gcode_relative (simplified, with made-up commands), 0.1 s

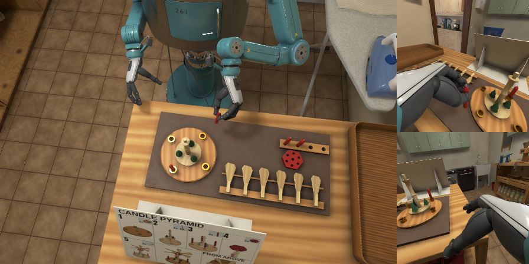R 367 -168 86, 46 59 -66, 81 -59 4, 96, tips 15 -12 123, 21 106 124, 4 106 125. L 481 108 166, 53 -48 -70, -67 -74 1, 7, tips 15 -36 124, 24 -57 125, 6 -58 125. Base. Camera 852 85 1034, -33 -5 -94, -7 100 -3

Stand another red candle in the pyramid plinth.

T2 G91 G1 X6.5 Y-25.9 Z-3.4 A-0.1 B0.0 C-0.3 S0.0
